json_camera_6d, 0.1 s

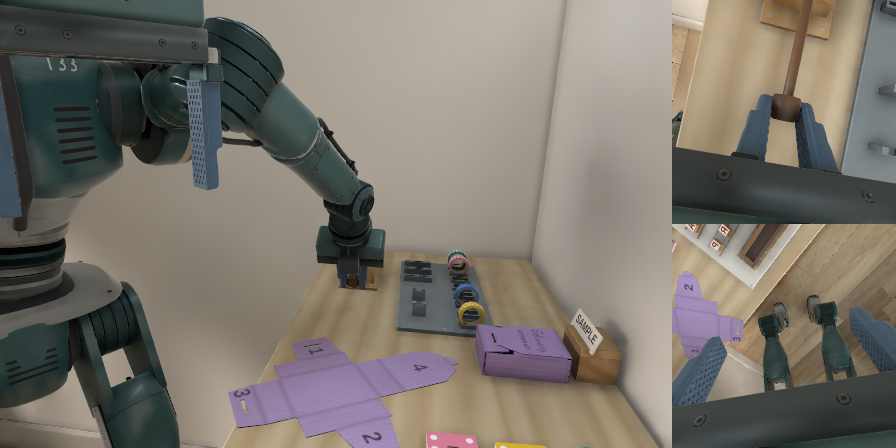R -138 -27 295, -2 96 27, -72 18 -67, 110. L 31 104 848, 6 69 72, 99 6 -14, 23. Base. Camera 1186, 2 -96 -27
{"right": {"position": [-0.138, -0.027, 0.295], "rotation": [0.697, 0.204, -0.687, -0.717, 0.177, -0.674], "gripper": 0.110}, "left": {"position": [0.031, 0.104, 0.848], "rotation": [0.140, -0.722, 0.677, 0.988, 0.062, -0.138], "gripper": 0.023}, "base": [0.000, 0.000, 0.000]}

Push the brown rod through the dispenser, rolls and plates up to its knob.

{"right": {"position": [-0.137, -0.027, 0.295], "rotation": [0.697, 0.205, -0.687, -0.717, 0.177, -0.674], "gripper": 0.110}, "left": {"position": [0.031, 0.103, 0.857], "rotation": [0.140, -0.726, 0.673, 0.988, 0.060, -0.141], "gripper": 0.000}, "base": [0.000, 0.000, 0.000]}
